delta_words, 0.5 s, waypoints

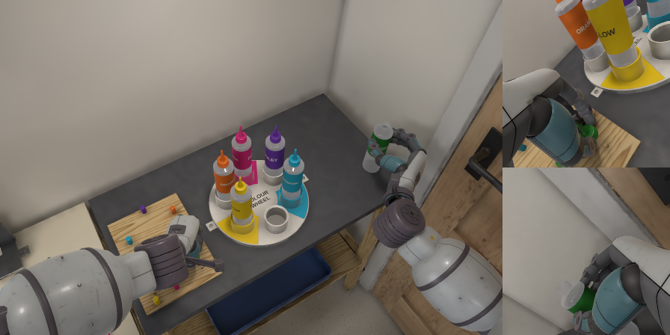R 323 832 685, -38 20 90, 92 1 38, 38, tips 22 29 152, 33 88 154, 9 87 154. L -152 927 425, 1 100 0, 6 0 -100, 16, tips 21 -40 152, 34 -77 154, 8 -75 153. Base. Camera 1757, -1 81 59, 100 1 0

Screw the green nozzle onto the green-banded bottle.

R up 8 close 15t502523494i499487497m500488496 L right 1 up 34 ccw 3 close 15t503479493i497514496m500509497 B500500500
